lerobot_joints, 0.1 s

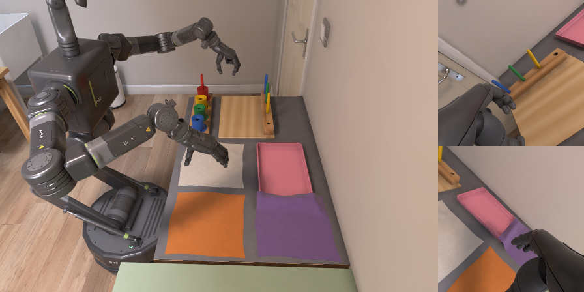R joints 99 61 -86 106 75 -65 33, 531 -262 212, 0 0 -100, 97 26 0, 96, tips 15 -12 123, 21 106 124, 4 106 125, -13 107 122, -28 104 102. L joints 59 59 -36 106 56 -87 33, 525 348 195, -1 2 -100, -100 -5 1, 45, tips 15 -17 124, 24 -76 125, 6 -77 125, -10 -40 66, -21 -39 60. Torso joints 253. Base. Camera 696 -934 891, -13 73 -67, 99 14 -4
{"right_j1.pos": 99.4, "right_j2.pos": 61.2, "right_j3.pos": -86.1, "right_j4.pos": 105.7, "right_j5.pos": 75.4, "right_j6.pos": -65.4, "right_j7.pos": 32.9, "right_grip.pos": 100, "right_thumb_x.pos": 15.0, "right_thumb_y.pos": -12.1, "right_thumb_z.pos": 123.1, "right_index_x.pos": 21.1, "right_index_y.pos": 105.7, "right_index_z.pos": 124.2, "right_middle_x.pos": 4.0, "right_middle_y.pos": 106.4, "right_middle_z.pos": 125.3, "right_ring_x.pos": -12.5, "right_ring_y.pos": 106.8, "right_ring_z.pos": 121.6, "right_little_x.pos": -28.2, "right_little_y.pos": 104.4, "right_little_z.pos": 102.2, "left_j1.pos": 59.4, "left_j2.pos": 58.6, "left_j3.pos": -35.7, "left_j4.pos": 105.7, "left_j5.pos": 55.6, "left_j6.pos": -87.5, "left_j7.pos": 33.3, "left_grip.pos": 47, "left_thumb_x.pos": 15.0, "left_thumb_y.pos": -16.7, "left_thumb_z.pos": 124.4, "left_index_x.pos": 23.8, "left_index_y.pos": -76.5, "left_index_z.pos": 125.5, "left_middle_x.pos": 6.5, "left_middle_y.pos": -76.8, "left_middle_z.pos": 125.4, "left_ring_x.pos": -9.7, "left_ring_y.pos": -40.3, "left_ring_z.pos": 65.9, "left_little_x.pos": -21.4, "left_little_y.pos": -38.9, "left_little_z.pos": 59.8, "t1.pos": 252.9, "forward.pos": 0.0, "left.pos": 0.0, "turn_left.pos": 0.0}

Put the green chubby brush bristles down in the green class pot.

{"right_j1.pos": 99.4, "right_j2.pos": 61.3, "right_j3.pos": -86.1, "right_j4.pos": 105.7, "right_j5.pos": 75.4, "right_j6.pos": -65.4, "right_j7.pos": 32.9, "right_grip.pos": 100, "right_thumb_x.pos": 14.9, "right_thumb_y.pos": -12.0, "right_thumb_z.pos": 123.1, "right_index_x.pos": 21.1, "right_index_y.pos": 105.6, "right_index_z.pos": 124.3, "right_middle_x.pos": 3.9, "right_middle_y.pos": 106.3, "right_middle_z.pos": 125.3, "right_ring_x.pos": -12.6, "right_ring_y.pos": 106.7, "right_ring_z.pos": 121.6, "right_little_x.pos": -28.2, "right_little_y.pos": 104.3, "right_little_z.pos": 102.2, "left_j1.pos": 63.9, "left_j2.pos": 51.3, "left_j3.pos": -38.0, "left_j4.pos": 95.1, "left_j5.pos": 52.4, "left_j6.pos": -85.7, "left_j7.pos": 28.1, "left_grip.pos": 47, "left_thumb_x.pos": 15.0, "left_thumb_y.pos": -16.8, "left_thumb_z.pos": 124.5, "left_index_x.pos": 23.4, "left_index_y.pos": -76.3, "left_index_z.pos": 125.4, "left_middle_x.pos": 6.4, "left_middle_y.pos": -77.5, "left_middle_z.pos": 125.7, "left_ring_x.pos": -9.8, "left_ring_y.pos": -40.3, "left_ring_z.pos": 65.5, "left_little_x.pos": -21.4, "left_little_y.pos": -38.8, "left_little_z.pos": 59.7, "t1.pos": 252.9, "forward.pos": 0.0, "left.pos": -0.2, "turn_left.pos": 0.0}
